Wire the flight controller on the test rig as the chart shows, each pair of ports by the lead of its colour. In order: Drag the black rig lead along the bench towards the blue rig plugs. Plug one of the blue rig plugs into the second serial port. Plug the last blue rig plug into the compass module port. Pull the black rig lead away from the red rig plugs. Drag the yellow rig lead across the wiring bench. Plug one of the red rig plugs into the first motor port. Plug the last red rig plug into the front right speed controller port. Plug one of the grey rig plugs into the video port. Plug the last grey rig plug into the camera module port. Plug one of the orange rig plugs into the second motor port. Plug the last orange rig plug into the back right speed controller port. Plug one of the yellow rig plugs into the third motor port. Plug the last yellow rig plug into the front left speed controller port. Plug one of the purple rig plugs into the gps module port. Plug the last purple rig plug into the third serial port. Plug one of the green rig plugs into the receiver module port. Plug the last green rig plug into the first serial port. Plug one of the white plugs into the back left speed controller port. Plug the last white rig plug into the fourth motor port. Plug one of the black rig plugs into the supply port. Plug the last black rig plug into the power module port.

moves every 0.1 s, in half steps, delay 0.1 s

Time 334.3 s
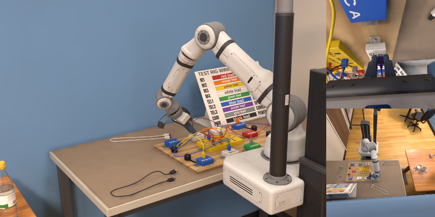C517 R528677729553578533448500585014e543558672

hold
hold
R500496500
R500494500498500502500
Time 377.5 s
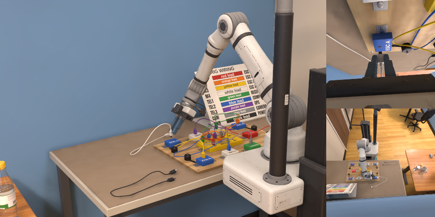C517 R504672714448579468552500415014e565551684

hold
R500502500
R500506502
R499512504498500502500
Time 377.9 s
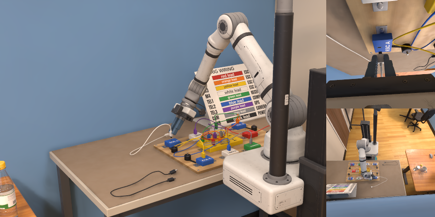C517 R504672714448579468552500415014e565551684

R500516502
R502516500
R502516498
R500518500
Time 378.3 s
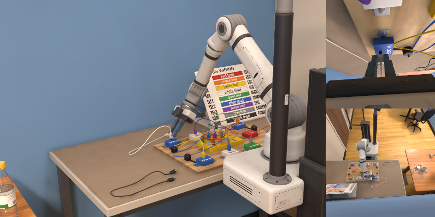C517 R504675715447579467552499415014e564553686

R500524500
R500530500
R500528500
R500518500
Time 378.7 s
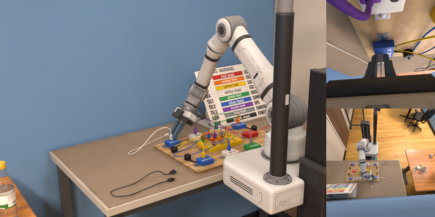C517 R504677715446578467552500415014e564555688

R500510500
R500500498
R500498498
hold
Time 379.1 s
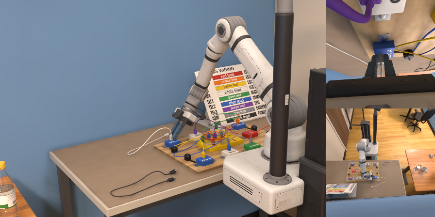C517 R504677715447578467552499415014e564555687

hold
R500498500500498500510
hold
hold
